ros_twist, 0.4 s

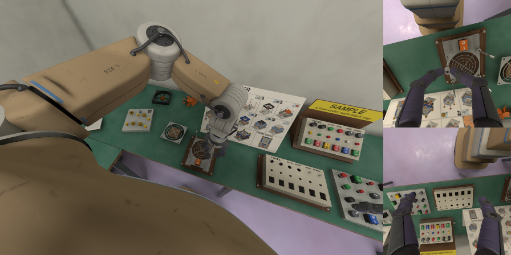R 271 -365 312, 0 0 -100, 0 100 0, 126, tips 0 -74 146, 0 74 147. L 326 60 119, 0 0 -100, 1 100 0, 9, tips 0 14 146, 0 -12 147. Base. Head 28 55. Camera 80 31 646, 50 27 -82, 47 -88 0

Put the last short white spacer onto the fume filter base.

right_twist: {linear: {x: 0.000, y: 0.000, z: 0.000}, angular: {x: 0.00, y: 0.00, z: 0.00}}
right_gripper: {position: 0.126}
right_thumb: {thumb_x: 0.000, thumb_y: 0.000, thumb_z: 0.000}
right_index: {index_x: 0.000, index_y: 0.000, index_z: 0.000}
left_twist: {linear: {x: -0.006, y: 0.002, z: -0.014}, angular: {x: -0.01, y: 0.02, z: 0.00}}
left_gripper: {position: 0.000}
left_thumb: {thumb_x: 0.000, thumb_y: 0.000, thumb_z: 0.000}
left_index: {index_x: 0.000, index_y: 0.000, index_z: 0.000}
cmd_vel: {linear: {x: 0.000, y: 0.000}, angular: {z: 0.000}}
head: {pan: 0.00, tilt: 0.00}
